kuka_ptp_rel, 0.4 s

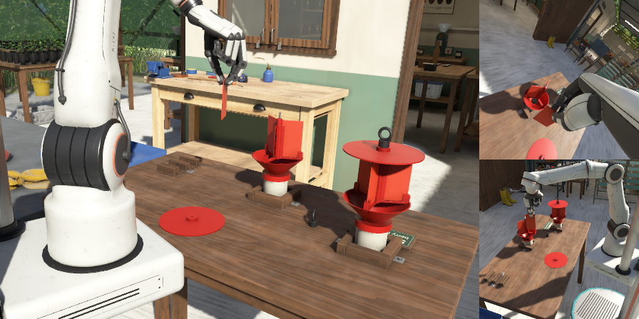R joints -44 11 88 -70 99 67, 549 277 1222, 4 -2 -100, 68 -73 4, 0, tips 21 58 176, 33 77 178, 8 77 177, -14 60 80, -31 60 72. Torso joints 577. Base. Camera -193 -709 1392, 60 74 -31, 78 -62 4

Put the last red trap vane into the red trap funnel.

PTP_REL {A1 10.14, A2 8.35, A3 -11.02, A4 -4.84, A5 12.54, A6 0.35}
